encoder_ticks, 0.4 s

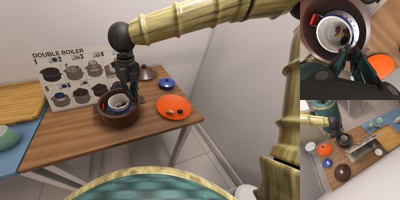R joints 131 22 73 118 -56 -74 50, 518 79 132, 0 -1 -100, 58 -82 0, 13. Torso joints 412. Head -1 44. Camera 132 -1 464, 72 -1 -69, -1 -100 0
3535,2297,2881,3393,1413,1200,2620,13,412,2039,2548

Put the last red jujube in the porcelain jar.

3523,2226,2907,3353,1421,1210,2611,9,411,2039,2548
